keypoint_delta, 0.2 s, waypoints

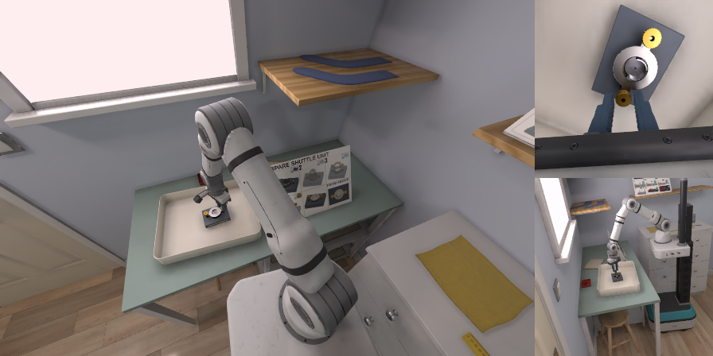R -214 756 499, 0 100 0, -77 0 64, 25. Base. Head -14 48. Camera 828, 0 74 67, 100 0 0

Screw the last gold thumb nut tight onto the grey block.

R500499500510501521490501479 B500500500 E500500
